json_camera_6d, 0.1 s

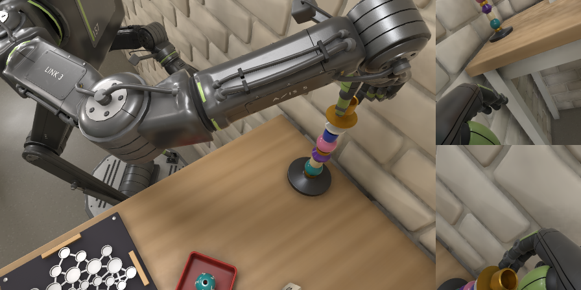R 222 -73 518, -3 57 82, 68 -59 43, 26, tips 15 26 124, 24 66 126, 7 67 125, -10 40 66, -21 39 60. L -84 -120 918, 12 78 61, -82 -27 50, 96, tips 15 12 123, 21 -106 124, 4 -106 125, -13 -107 122, -28 -104 102. Base. Camera 1553, 1 -56 -83
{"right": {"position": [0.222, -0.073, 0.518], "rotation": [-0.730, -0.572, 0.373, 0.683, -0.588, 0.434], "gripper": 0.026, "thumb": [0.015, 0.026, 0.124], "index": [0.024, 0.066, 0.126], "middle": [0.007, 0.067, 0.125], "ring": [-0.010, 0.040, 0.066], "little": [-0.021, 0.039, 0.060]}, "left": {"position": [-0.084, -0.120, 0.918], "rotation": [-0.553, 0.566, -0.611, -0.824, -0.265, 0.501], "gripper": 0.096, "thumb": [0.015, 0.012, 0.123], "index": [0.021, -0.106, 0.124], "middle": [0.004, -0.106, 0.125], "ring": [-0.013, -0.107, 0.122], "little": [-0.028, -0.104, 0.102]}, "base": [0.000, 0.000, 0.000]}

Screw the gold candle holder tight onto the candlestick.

{"right": {"position": [0.223, -0.072, 0.519], "rotation": [-0.874, -0.410, 0.262, 0.486, -0.712, 0.507], "gripper": 0.010, "thumb": [0.015, 0.025, 0.124], "index": [0.024, 0.065, 0.126], "middle": [0.007, 0.062, 0.125], "ring": [-0.010, 0.041, 0.066], "little": [-0.021, 0.039, 0.060]}, "left": {"position": [-0.084, -0.120, 0.918], "rotation": [-0.554, 0.566, -0.611, -0.824, -0.265, 0.501], "gripper": 0.096, "thumb": [0.015, 0.012, 0.123], "index": [0.021, -0.106, 0.124], "middle": [0.004, -0.106, 0.125], "ring": [-0.013, -0.107, 0.122], "little": [-0.028, -0.104, 0.102]}, "base": [0.000, 0.000, 0.000]}
